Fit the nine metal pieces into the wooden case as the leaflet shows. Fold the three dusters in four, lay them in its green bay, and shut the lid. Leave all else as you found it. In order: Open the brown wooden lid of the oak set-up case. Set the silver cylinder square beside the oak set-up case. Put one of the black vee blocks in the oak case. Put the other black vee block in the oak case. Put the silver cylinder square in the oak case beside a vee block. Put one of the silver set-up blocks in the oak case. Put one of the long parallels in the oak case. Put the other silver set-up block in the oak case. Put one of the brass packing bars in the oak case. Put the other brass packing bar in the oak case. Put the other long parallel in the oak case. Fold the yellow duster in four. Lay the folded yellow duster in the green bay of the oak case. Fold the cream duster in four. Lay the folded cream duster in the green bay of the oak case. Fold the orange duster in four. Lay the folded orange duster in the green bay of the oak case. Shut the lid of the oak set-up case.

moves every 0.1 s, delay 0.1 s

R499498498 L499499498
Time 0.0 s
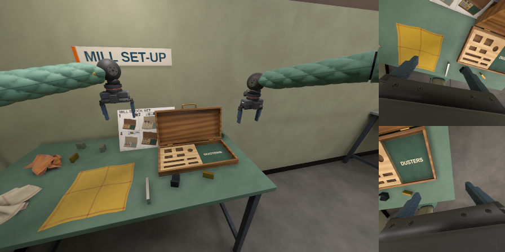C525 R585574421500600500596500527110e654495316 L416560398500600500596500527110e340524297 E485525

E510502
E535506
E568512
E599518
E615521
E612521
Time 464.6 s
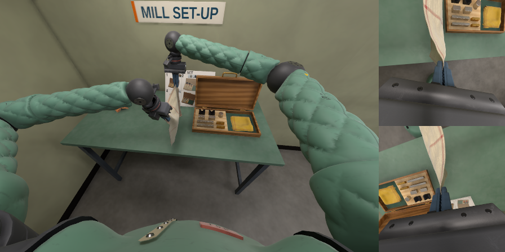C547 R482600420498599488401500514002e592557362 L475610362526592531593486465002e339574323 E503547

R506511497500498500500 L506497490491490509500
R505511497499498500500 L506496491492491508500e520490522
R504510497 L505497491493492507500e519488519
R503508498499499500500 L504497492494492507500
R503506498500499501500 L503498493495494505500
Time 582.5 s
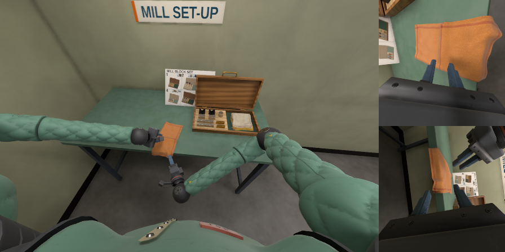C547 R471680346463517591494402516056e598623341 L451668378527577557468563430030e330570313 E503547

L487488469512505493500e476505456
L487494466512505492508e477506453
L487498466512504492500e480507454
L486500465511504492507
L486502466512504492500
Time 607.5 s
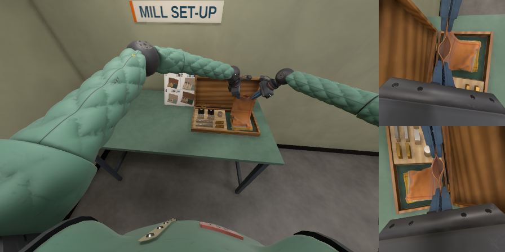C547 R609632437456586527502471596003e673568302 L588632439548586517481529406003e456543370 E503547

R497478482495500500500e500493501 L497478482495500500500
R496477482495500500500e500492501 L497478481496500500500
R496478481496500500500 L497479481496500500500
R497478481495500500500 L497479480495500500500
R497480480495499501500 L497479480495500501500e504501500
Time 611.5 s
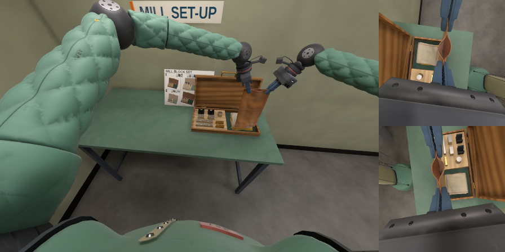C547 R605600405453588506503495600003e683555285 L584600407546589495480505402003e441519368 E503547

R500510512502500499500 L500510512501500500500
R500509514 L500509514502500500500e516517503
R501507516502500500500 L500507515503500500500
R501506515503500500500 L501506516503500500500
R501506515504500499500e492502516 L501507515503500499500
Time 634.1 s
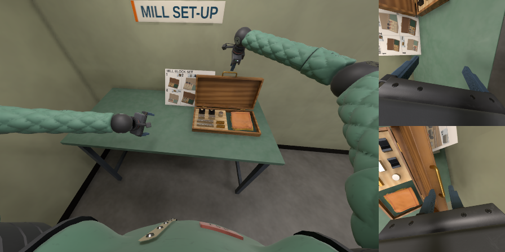C547 R575596477504592540511460591033e636550344 L442640383528571565472571435107e320552299 E503547

hold
R501501499
R501503500
R501504501
R501504501
R502504501
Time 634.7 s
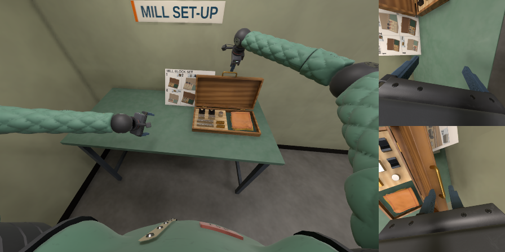C547 R575597477505592540511460591033e635551344 L442640383528571565472571435107e320552299 E503547

R502504500500500500497
R501504500 L501498499
R501505500
R501505501
R502504501e489502507
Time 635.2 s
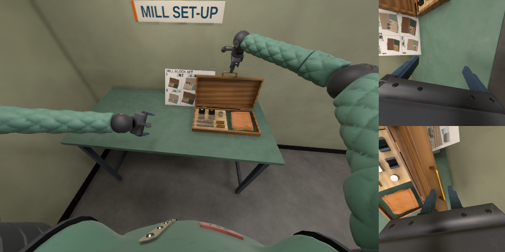C547 R575600478505592540510460591030e635552344 L442639383528571565472571435107e320552299 E503547

R501503501
R501503500
R501505500
R502504501
R502504501
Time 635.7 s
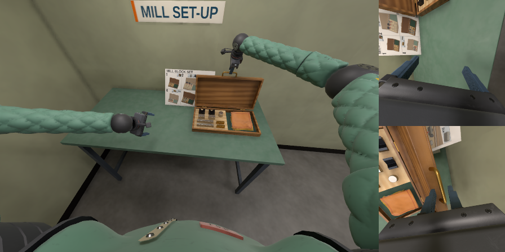C547 R575603479505592540510460591030e634553345 L442640383528571565472571435107e320552299 E503547

R501504500501500500500
R501504500
R501504501
R501504501
R501504500
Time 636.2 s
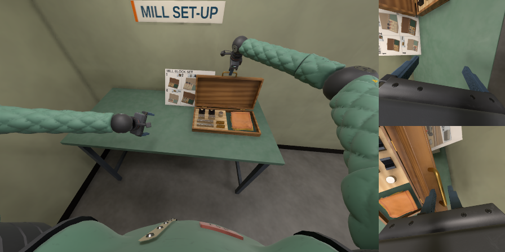C547 R575606480505591541511459591030e633554345 L442640383528571565472571435107e320552299 E503547

R501504500
R501503500
hold
R501500499
hold
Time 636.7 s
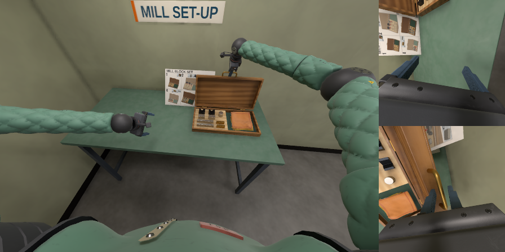C547 R575608481505591541510459591030e633556346 L442640383528571565472571435107e320552299 E503547

hold
R501498498500500500495
hold
R501498498500499500500
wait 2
R501498499
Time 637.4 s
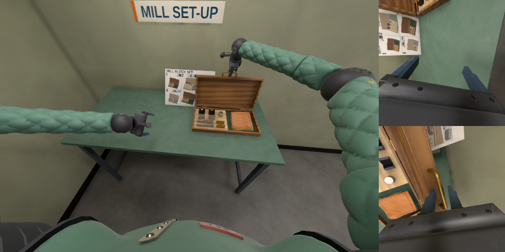C547 R575608481504591540510459591028e633556346 L442640383528571565472571435107e320552299 E503547

R501498499500500500495
hold
R501499498500500500495
hold
R502499498500500500495
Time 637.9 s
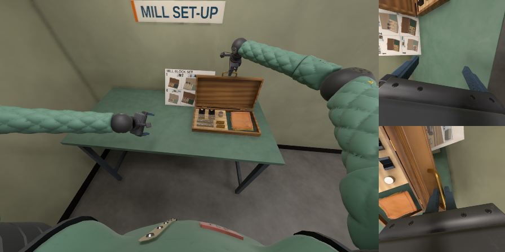C547 R575608481505591540510459591015e632556346 L442640383528571565472571435107e320552299 E503547

R501498499
R501498498500500500497
R501497495
R500496491501500500500
R500495486502501500500
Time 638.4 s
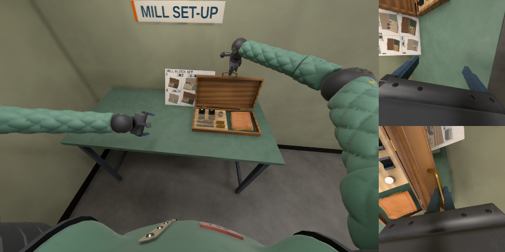C547 R575608480505591540510459591010e633556345 L442640382528571565472571435107e320552298 E503547

R499494481502501500500
R499494476502500500500
R498494474503500500500e511499493
R498495473
R498496472502500500500
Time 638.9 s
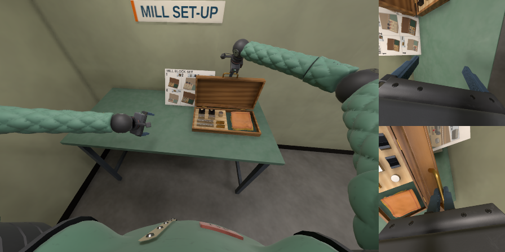C547 R574605470506589545510455589010e641554340 L442639382528571565472571435107e320551299 E503547

R498498472503500500500
R498499472503500501500
R497500472502500501500
R497501473502500500505
R497502473503501500500
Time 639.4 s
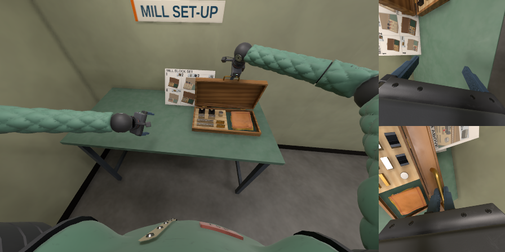C547 R572605457506587549510450586010e650554333 L442639383528571565472571435107e320551299 E503547

R497503473503500500500e508503492
R497504474502500501500e508503493
R497505474502500501500e508504492
R497507473503500500500
R497507474503501500500
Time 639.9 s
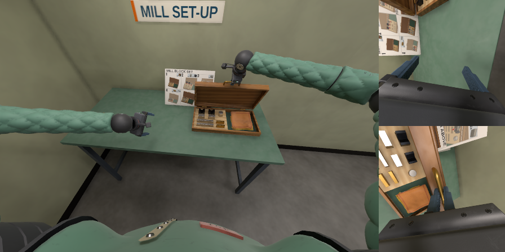C547 R571608444506584554509446584010e658555326 L442639383528571565472571435107e320552299 E503547

R497508474503501500500
R497509474503500501500
R497510476502500501500
R497511476502500501500
R497512477503500500500e505507494
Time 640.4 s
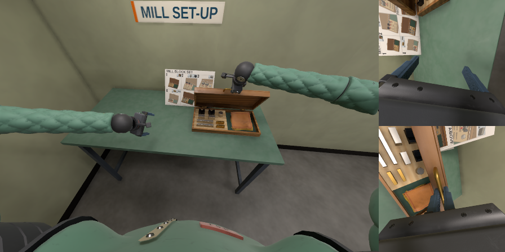C547 R569613431507581558509441581010e663559320 L442640383528571565472571435107e320552299 E503547

R497513477503501500500
R497513478503501500500
R496514478503500501500
R496516478503500501500
R497516480503500501500
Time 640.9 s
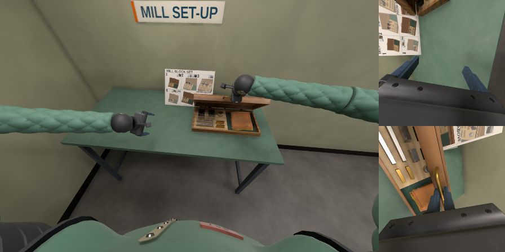C547 R568620420507578563509437577010e667562315 L442639383528571565472571435107e320552299 E503547

R497516481503500500500
R497517481503500500500
R497518482503500501500e499510498
R496520482503500501500
R497519484503500501500
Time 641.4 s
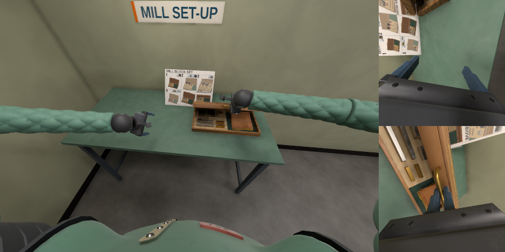C547 R567630410508574567508433574010e670568311 L442640383528571565472571435107e320552300 E503547

R497521484503500500500
R497521485503501500500
R497521486503501500500
R497522487503500501500
R497522488503500501500
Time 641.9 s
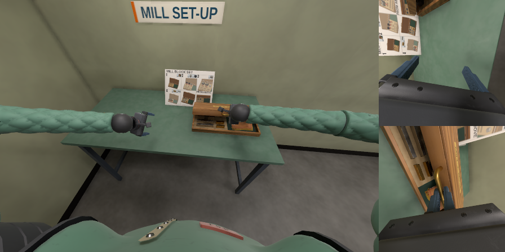C547 R566641403509571570508429570010e671574308 L442640383528571565472571435107e320552300 E503547

R497523489503500501500e497514500
R498523490503500500500e497512501
R498523491503500500500 L500499499
R498522492503500501500
R498521493503500501500
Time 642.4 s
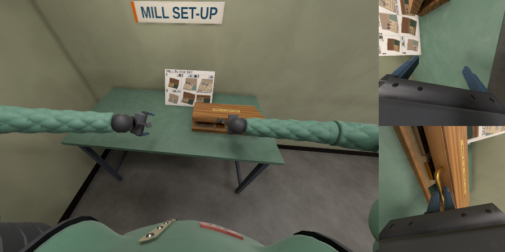C547 R565653397509567574507426567010e670581306 L442640384528571565472571435107e320552300 E503547

R498517495503500500500
R499513496
R499508498501500501500
R499503499501500501500
hold
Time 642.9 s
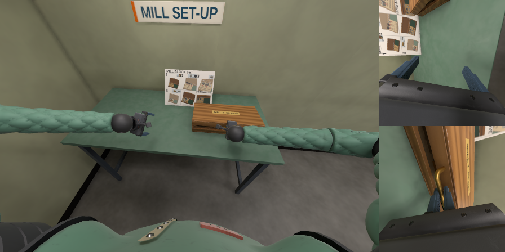C547 R565662395509565576507424564010e670587305 L442640383528571565472571435107e320552300 E503547

hold
R499498500
R499499500
R499501500501500501500
R499502500
R499503500
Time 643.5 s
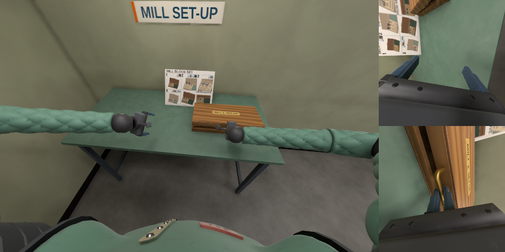C547 R565662395509564576507423564010e670588305 L442640383528571565472571435107e320552300 E503547

R499504499501500501500
R499504499
R499504500
R499503500501501501500
R499503500
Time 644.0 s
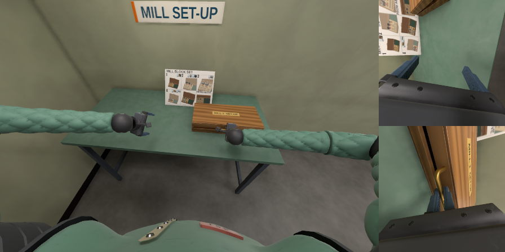C547 R565665395509563577507423563010e669589304 L442640383528571565472571435107e320552300 E503547

R499503500501500501500e497501504
R499502500
R499502500501500501500
R499502500
R499501500
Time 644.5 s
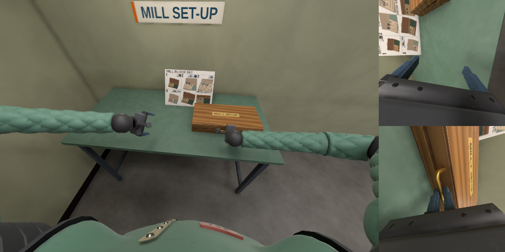C547 R565668394509562578507422562010e669591304 L442640383528571565472571435107e320552300 E503547

R499501500501500501500
R499501500
R499501500
R499500500
R499500500
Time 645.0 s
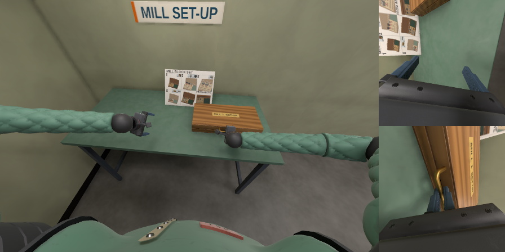C547 R565670394509562578507421561010e669592304 L442640383528571565472571435107e320552300 E503547

R499500500
R499500500
R499500500
R499501500
R499502500
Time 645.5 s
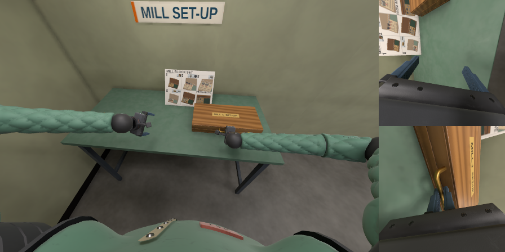C547 R565670394509562578507421561010e668592304 L442640383528571565472571435107e320552300 E503547

R500499499500500500500
R500499500
hold
hold
hold
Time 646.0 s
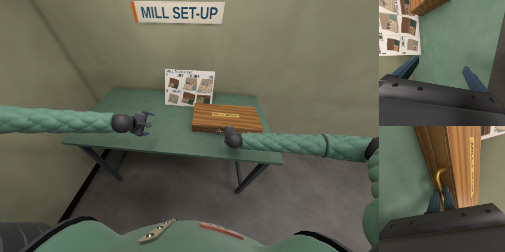C547 R565670394509562578507421561010e669592304 L442640384528571565472571435107e320552300 E503547

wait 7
R499499500500501501510
hold
hold
R501499500
R501499499500500500508
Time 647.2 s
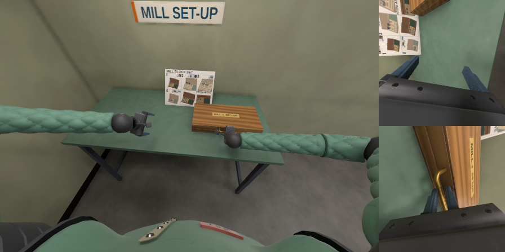C547 R564670394509562578508421561020e668592304 L442640383528571565472571435107e320552300 E503547

hold
R501499499
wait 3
R501497498
R500495495
R500493491
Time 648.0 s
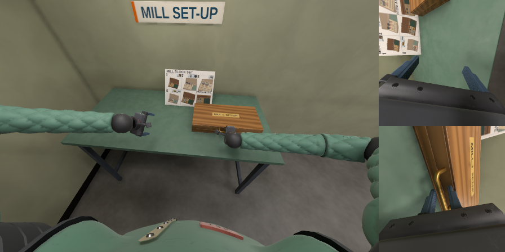C547 R565670394509562578508421561028e668592304 L442640383528571565472571435107e320552300 E503547

R499490488
R499487484
R499484482
R501483481500499500513
R503481481500498500500
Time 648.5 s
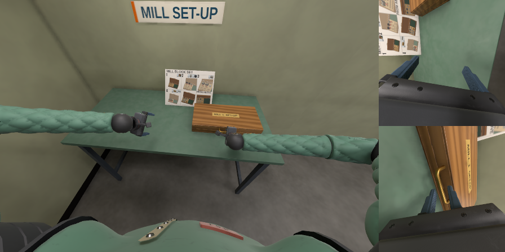C547 R564665388509562578508421561028e671591302 L442640383528571565472571435107e320552300 E503547

R504481482499497500527e509487492
R505481483498497500500
R506480483498497500513
R506480483499497501500
R507480483499497501514
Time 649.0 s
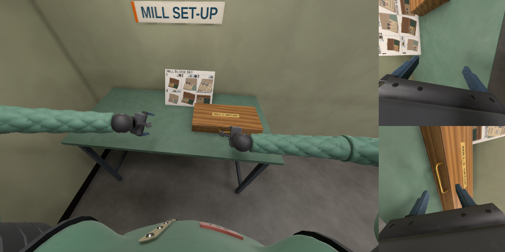C547 R566656379505563577505423563068e676585295 L442640384528571565472571435107e320552300 E503547

R507481484498497500500
R506480484498497500514
R506479483499497500500
R506481484499497500509
R505483486499497500500e507487489
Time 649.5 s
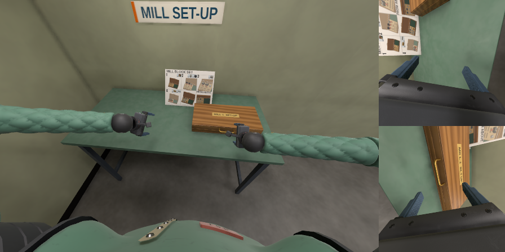C547 R569646371501565576502424565096e683578286 L442640384528571565472571435107e320552300 E503547

R504487489499498500505e505489493
R503490492499499500500
R502494494499499500500
hold
hold
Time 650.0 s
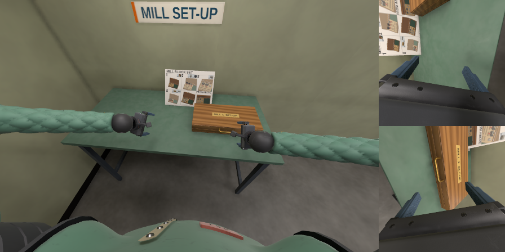C547 R571640367498567574499426567110e686573281 L442640384528571565472571435107e320552301 E503547

hold
hold
hold
R499499500
hold
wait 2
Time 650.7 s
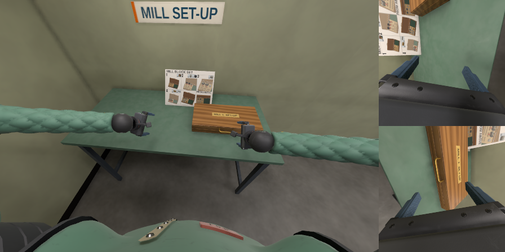C547 R570640367498567574499426567110e686573281 L442640384528571565472571435107e320552300 E503547

hold
hold
hold
hold
hold
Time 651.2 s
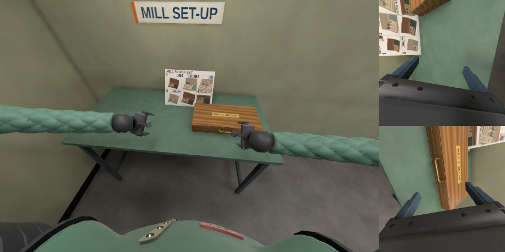C547 R570640367498567574499426567110e686573281 L442640384528571565472571435107e320552300 E503547

hold
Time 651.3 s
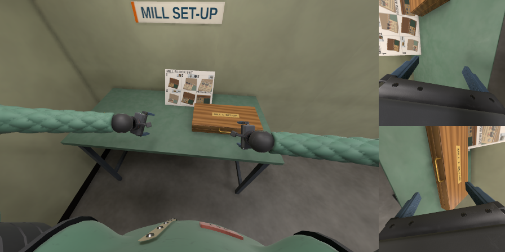C547 R570640367498567574499426567110e686573281 L442640384528571565472571435107e320552300 E503547

hold
hold
hold
hold
hold
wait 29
done
